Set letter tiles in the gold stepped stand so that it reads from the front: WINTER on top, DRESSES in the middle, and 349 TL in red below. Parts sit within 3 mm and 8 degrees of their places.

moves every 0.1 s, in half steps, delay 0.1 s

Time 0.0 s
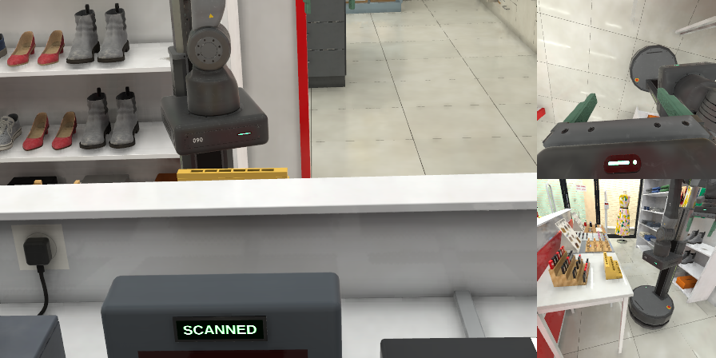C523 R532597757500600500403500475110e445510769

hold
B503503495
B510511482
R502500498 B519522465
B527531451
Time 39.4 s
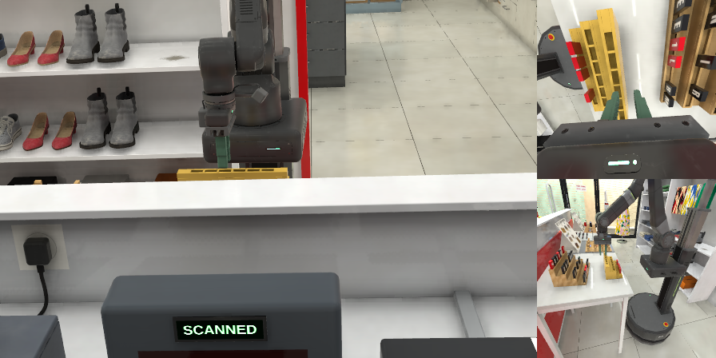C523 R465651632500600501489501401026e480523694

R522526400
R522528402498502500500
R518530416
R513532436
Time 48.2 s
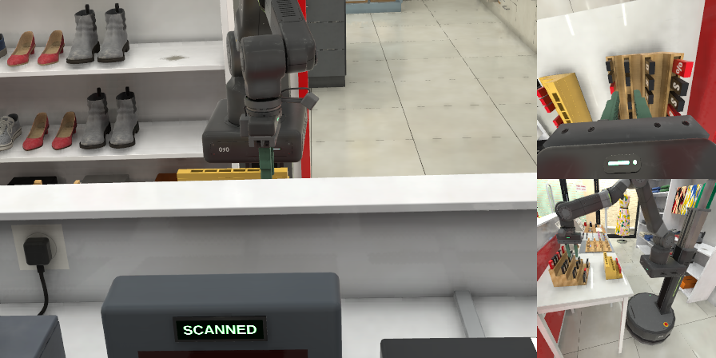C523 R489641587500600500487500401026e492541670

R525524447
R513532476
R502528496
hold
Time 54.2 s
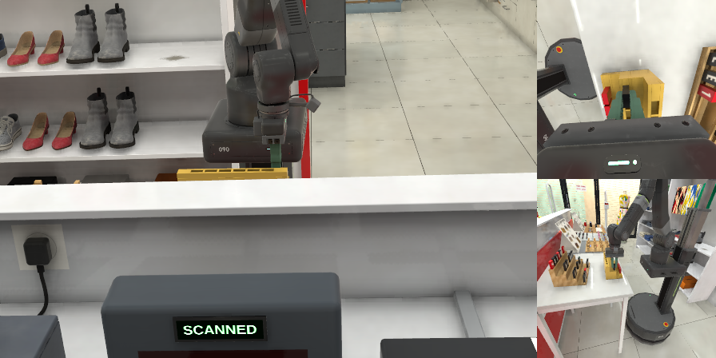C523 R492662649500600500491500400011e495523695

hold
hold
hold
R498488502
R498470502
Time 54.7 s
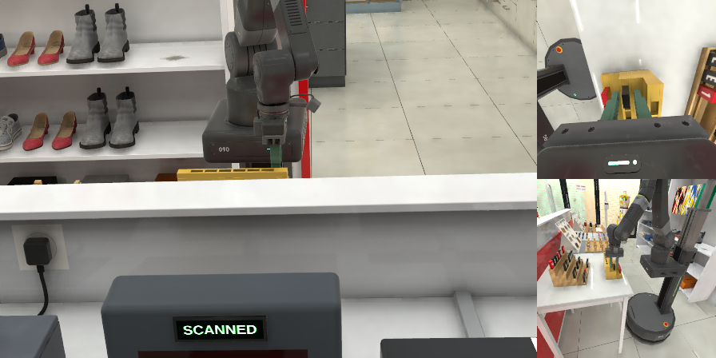C523 R492662648500600500491500400026e495523695

R500444502
R500418500
R498402494
R498396488500502500500
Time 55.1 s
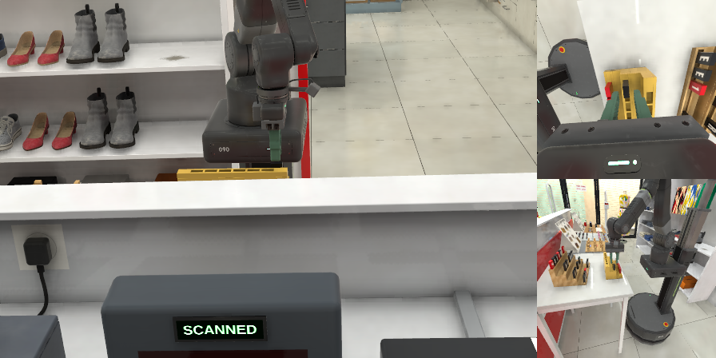C523 R492651648500600500491500400026e492518705

R497402472
R495416452
R494440430502502500500
R492466410
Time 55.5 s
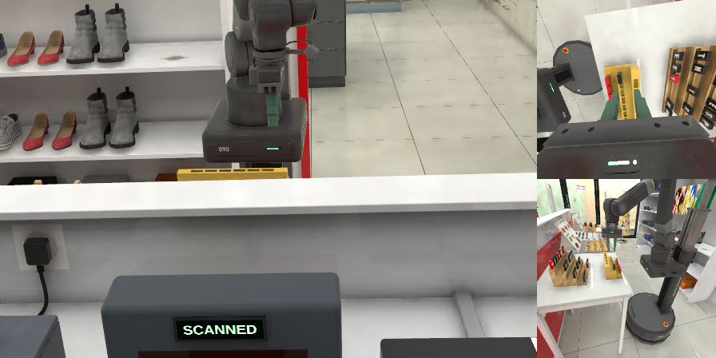C523 R491630642500600499490499400026e488514715

R492490398500502500500
R490506394
R490518396
R490524396500502500500
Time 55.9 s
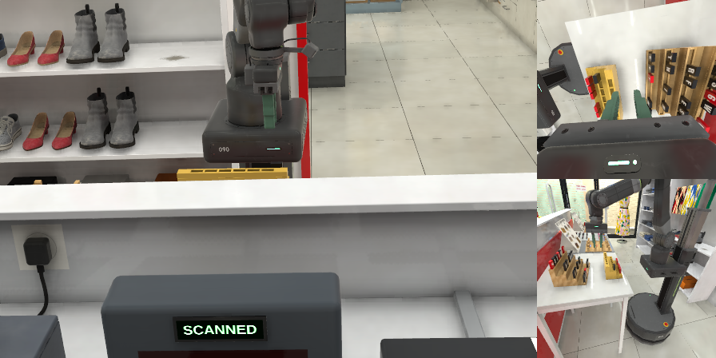C523 R490626621500600500489500401026e489520700

R492528398
R490532400498502500500
R490536402
R492538402
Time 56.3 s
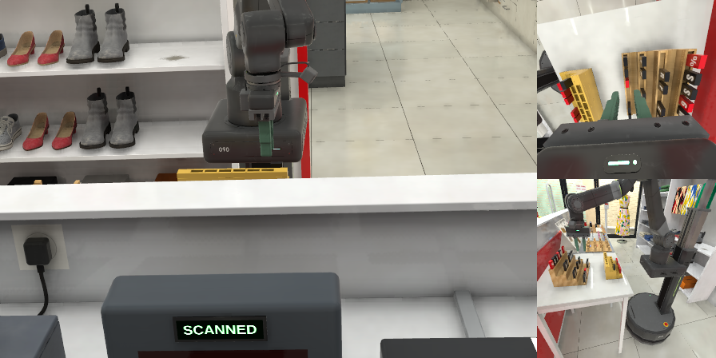C523 R487633598500600501487501401026e490532681

R492540410498502500500
R494540424
R495540448
R499540476
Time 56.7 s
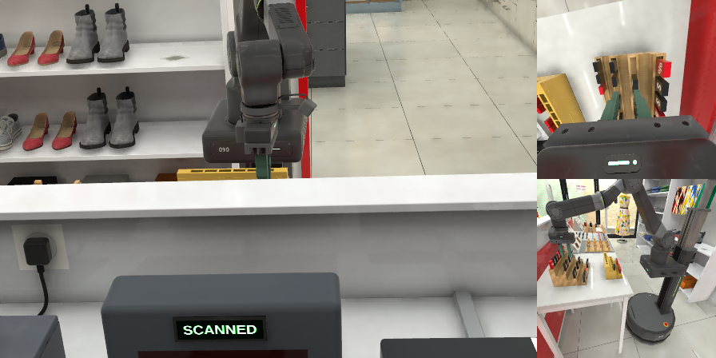C523 R485641579500600500487500401026e490547664

R498530496
R500514502
hold
R500498502
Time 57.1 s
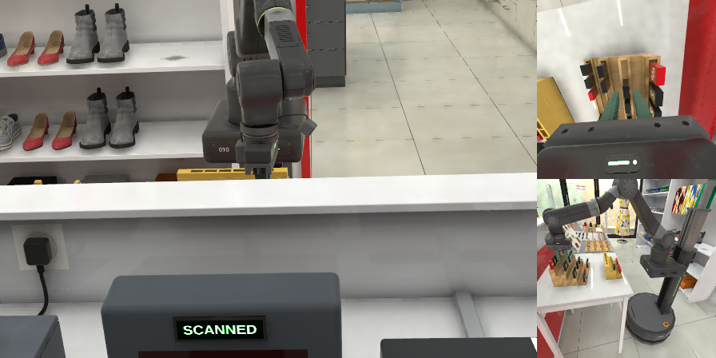C523 R485648575500600500487500401026e491551660

hold
R498506502
R498520502
R500530502
R500532502
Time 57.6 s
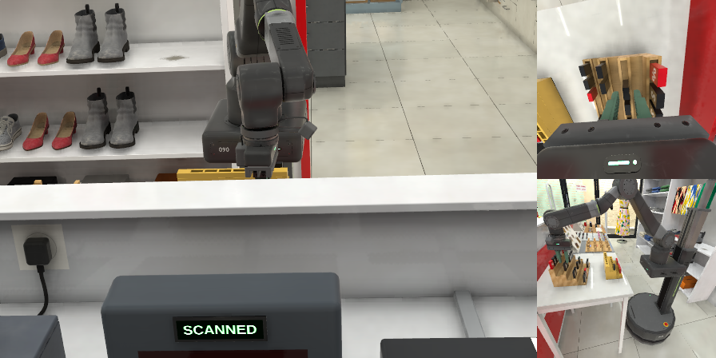C523 R485650575500600500487500401026e491552660

R500526504
hold
hold
hold
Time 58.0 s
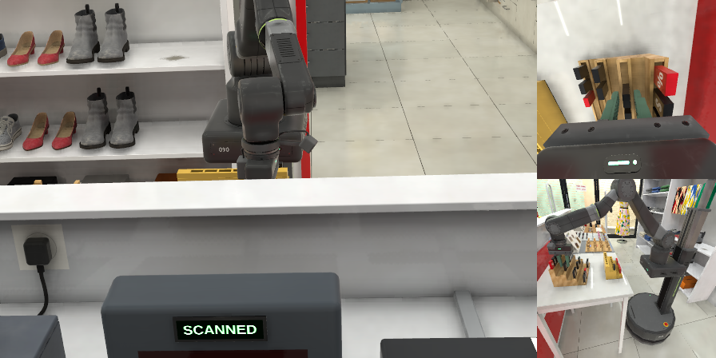C523 R485656576500600500487500401026e491554658

R498498502500500500481
hold
hold
hold
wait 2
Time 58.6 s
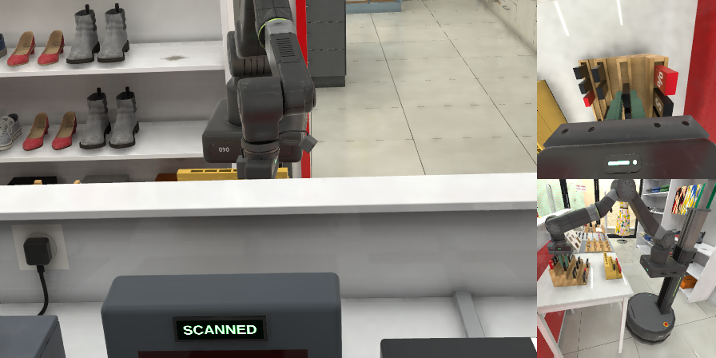C523 R485655576500600500487500401011e491554658

R500490502
R500472504
R500462520500500500504
R499464548
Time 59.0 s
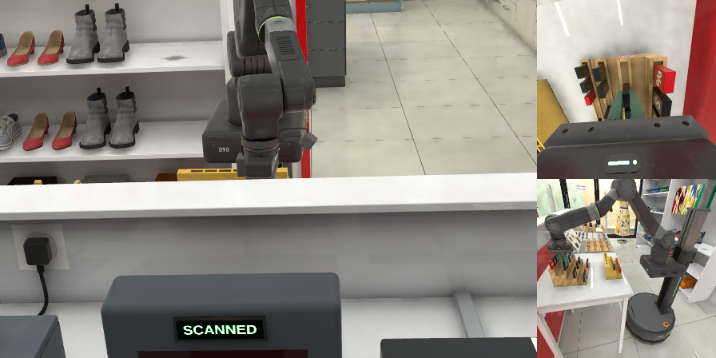C523 R485653576500600500487500401011e491553659

R498470576
R496474598500498500500
R496478608
R498480610502498500500
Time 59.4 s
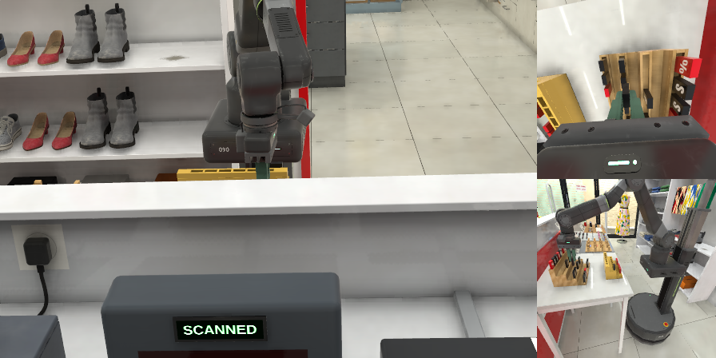C523 R485647590500600499487499401011e490540670

R498482610502498500500
R496484610
R496486610500498500500
R498488610
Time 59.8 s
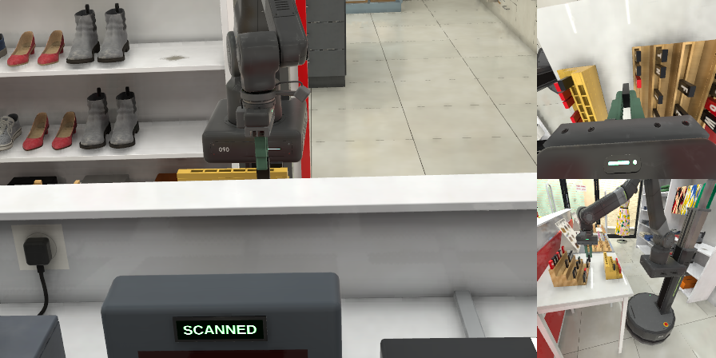C523 R485643614500600499488500401011e489527687

R498492612502498500500
R496498612502498500500
R496510598
R498526578500498500500
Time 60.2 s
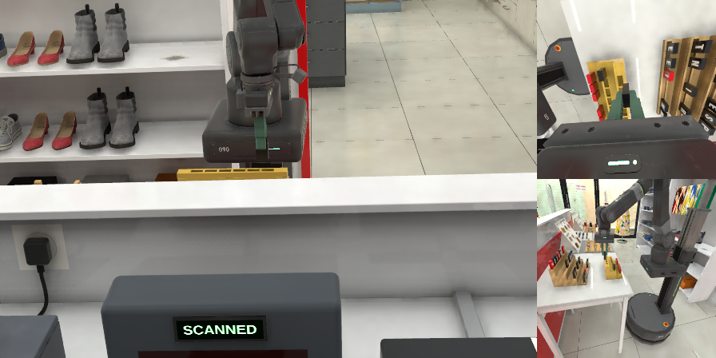C523 R484642637500600500490500401011e488518704

R499542552
R499554524
R500552508
R500540502
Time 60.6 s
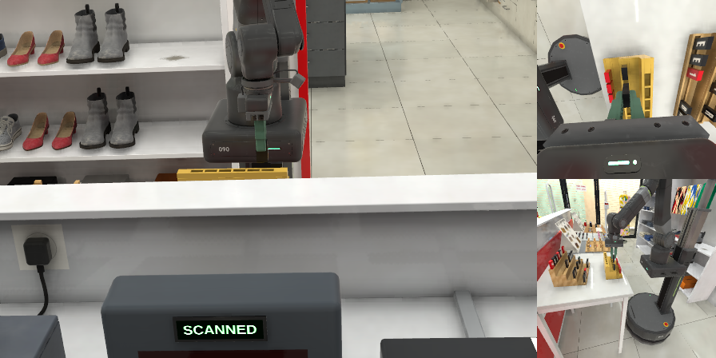C523 R484650649500600500491500400011e488518705

R498522502
R498508502
hold
hold
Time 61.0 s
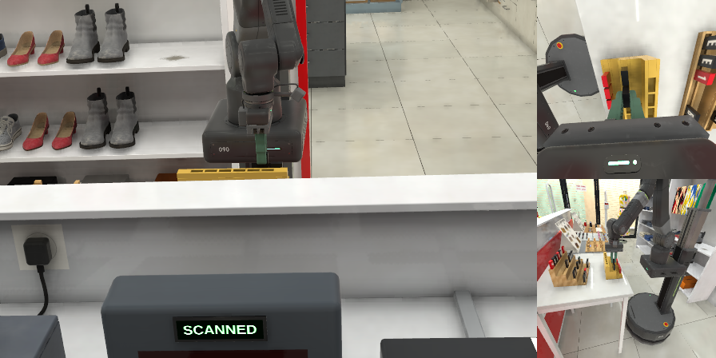C523 R484656649500600500491500400011e490520700

hold
R500506500
R500514500
R500518500
R500516502
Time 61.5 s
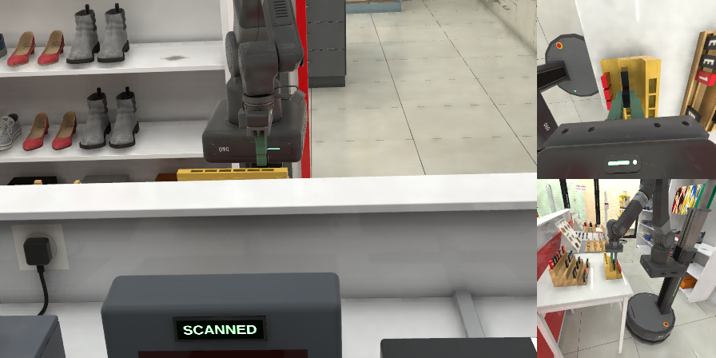C523 R484658649500600500491500400011e490521698

R500516502
R500518502
R500512500
hold
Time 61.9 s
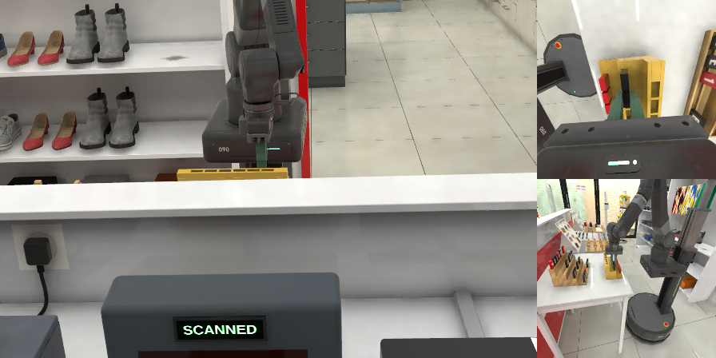C523 R484662649500600500491500400011e491523695

hold
R500500502500500500515
hold
hold
hold
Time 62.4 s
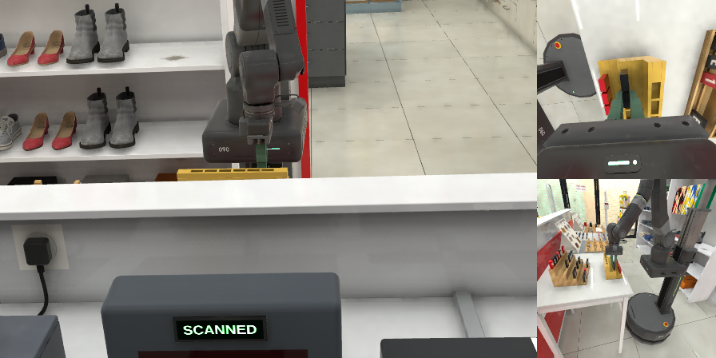C523 R484662649500600500491500400017e491523695

hold
hold
R500490500
R500472500
R500444500
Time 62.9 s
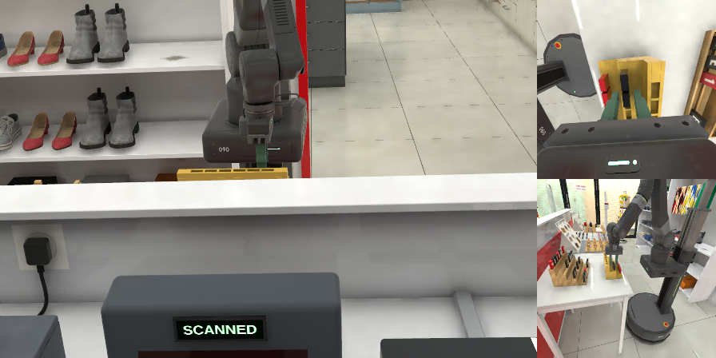C523 R484661649500600500491500400026e491523695

R500416500
R502404492
R506408478500502500500
R511432460
